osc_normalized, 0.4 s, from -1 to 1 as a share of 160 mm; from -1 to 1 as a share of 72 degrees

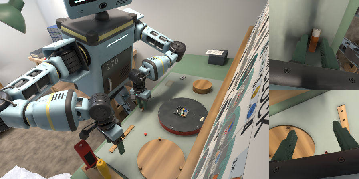R 356 -372 129, -1 0 -100, -99 15 1, 70. L 258 -49 32, 0 -1 -100, -100 0 0, 25. Base. Camera 722 -583 651, -56 60 -57, 80 58 -18

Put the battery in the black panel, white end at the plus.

[0.000, 0.000, 0.000, 0.000, 0.000, 0.000, -0.27, 0.000, -0.002, -0.031, 0.000, 0.000, 0.000, 0.55, 0.000, 0.000, 0.000]
